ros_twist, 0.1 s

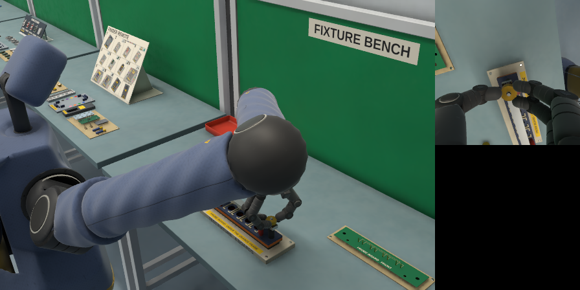R 576 -315 93, 0 0 -100, -98 21 0, 18, tips 0 -21 157, 15 18 160, -15 19 159. Base. Camera -38 -1177 927, 41 77 -49, 87 -50 -5

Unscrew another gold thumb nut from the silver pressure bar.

twist: {linear: {x: -0.001, y: 0.011, z: 0.005}, angular: {x: 0.06, y: 0.03, z: 1.75}}
gripper: {position: 0.003}
thumb: {thumb_x: 0.000, thumb_y: 0.000, thumb_z: 0.000}
index: {index_x: 0.000, index_y: 0.000, index_z: 0.000}
middle: {middle_x: 0.000, middle_y: 0.000, middle_z: 0.000}
cmd_vel: {linear: {x: 0.000, y: 0.000}, angular: {z: 0.00}}
